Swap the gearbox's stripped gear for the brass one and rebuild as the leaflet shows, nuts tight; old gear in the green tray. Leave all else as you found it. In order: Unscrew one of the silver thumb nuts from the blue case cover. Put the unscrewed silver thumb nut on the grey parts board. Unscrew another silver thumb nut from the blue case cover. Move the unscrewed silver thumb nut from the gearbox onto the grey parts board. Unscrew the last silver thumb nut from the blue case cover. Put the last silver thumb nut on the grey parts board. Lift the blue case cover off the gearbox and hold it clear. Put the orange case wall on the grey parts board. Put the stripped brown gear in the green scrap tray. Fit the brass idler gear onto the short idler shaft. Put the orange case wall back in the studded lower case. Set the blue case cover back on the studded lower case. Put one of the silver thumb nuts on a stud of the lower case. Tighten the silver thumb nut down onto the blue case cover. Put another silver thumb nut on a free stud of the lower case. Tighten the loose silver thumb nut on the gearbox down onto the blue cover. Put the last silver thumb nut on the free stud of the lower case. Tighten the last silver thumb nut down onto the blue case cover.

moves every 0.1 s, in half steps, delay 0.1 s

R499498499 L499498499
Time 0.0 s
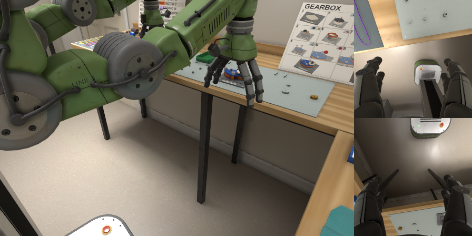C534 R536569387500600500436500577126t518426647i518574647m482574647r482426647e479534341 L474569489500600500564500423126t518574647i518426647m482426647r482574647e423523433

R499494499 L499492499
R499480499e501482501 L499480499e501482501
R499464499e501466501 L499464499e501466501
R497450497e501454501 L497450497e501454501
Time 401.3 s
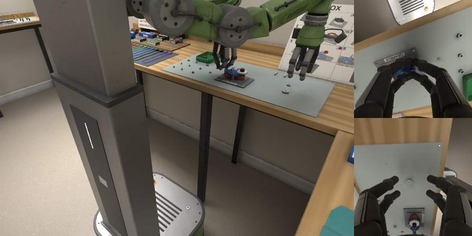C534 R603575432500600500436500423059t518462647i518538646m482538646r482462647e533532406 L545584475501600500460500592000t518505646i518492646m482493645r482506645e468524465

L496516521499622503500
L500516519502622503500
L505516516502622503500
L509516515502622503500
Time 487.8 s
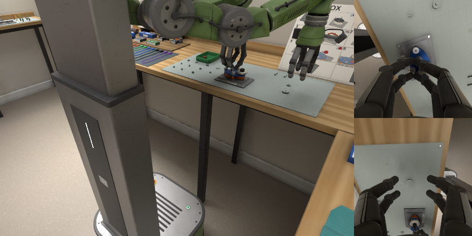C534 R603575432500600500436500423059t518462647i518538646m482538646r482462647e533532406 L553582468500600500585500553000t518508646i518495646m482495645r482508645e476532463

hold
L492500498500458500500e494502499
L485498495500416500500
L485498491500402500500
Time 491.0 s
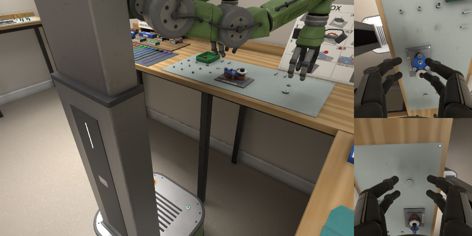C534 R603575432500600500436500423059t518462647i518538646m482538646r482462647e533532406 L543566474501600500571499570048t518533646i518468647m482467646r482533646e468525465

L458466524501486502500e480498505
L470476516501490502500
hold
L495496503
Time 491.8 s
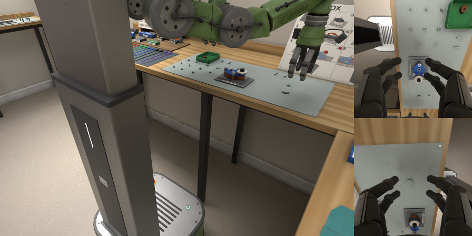C534 R603575432500600500436500423059t518462646i518538646m482538646r482462647e533532406 L535560479500600500564500577049t518533646i518468647m482467646r482533646e464524466

hold
hold
hold
hold
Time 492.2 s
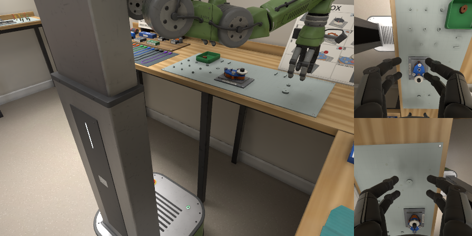C534 R603575432500600500436500423059t518462647i518538646m482538646r482462647e533532406 L535560479500600500564500577049t518533646i518468647m482467646r482533646e464524466

hold
hold
hold
hold
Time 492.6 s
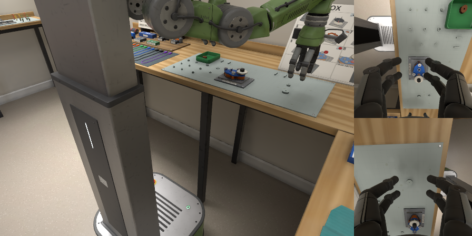C534 R603575432500600500436500423059t518462647i518538646m482538646r482462647e533532406 L535560479500600500564500577049t518533646i518468647m482467646r482533646e464524466

done
